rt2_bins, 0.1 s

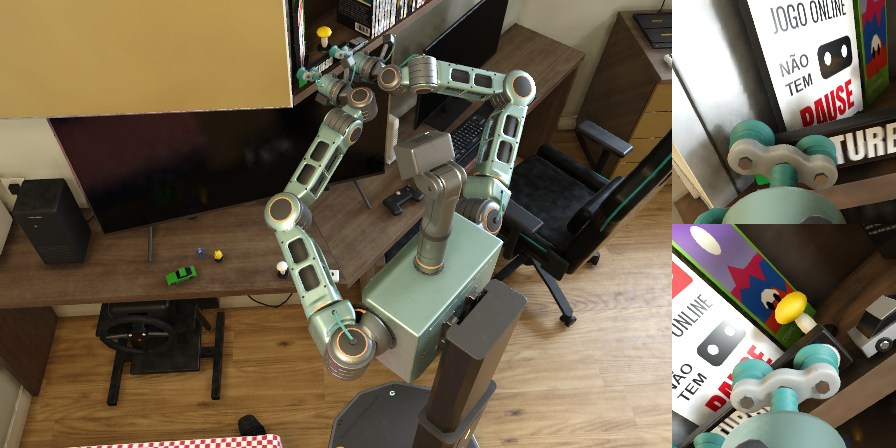R 610 -335 1522, 100 0 -1, -1 -87 -50, 0. L 610 -209 1523, 100 -1 0, -1 -87 -50, 0. Camera -314 716 2515, 42 -47 -78, -75 -66 0

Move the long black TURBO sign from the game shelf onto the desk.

0 121 128 129 128 128 128 255 121 128 130 128 128 128 255
